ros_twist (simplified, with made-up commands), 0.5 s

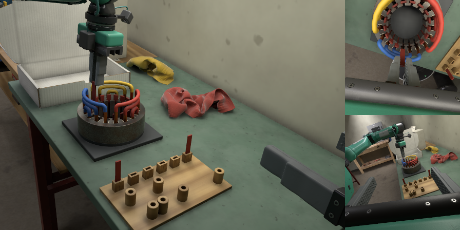R 467 -246 317, 16 99 -7, 98 -16 -12, 110. L 529 315 167, -11 -1 -99, 14 -99 0, 11. Camera 170 -353 496, 59 64 -48, 76 -64 9

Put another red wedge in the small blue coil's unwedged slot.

right_twist: {linear: {x: 0.000, y: 0.000, z: 0.000}, angular: {x: 0.00, y: 0.00, z: 0.00}}
right_gripper: {position: 0.110}
left_twist: {linear: {x: 0.000, y: -0.001, z: -0.020}, angular: {x: 0.00, y: -0.01, z: 0.00}}
left_gripper: {position: 0.000}
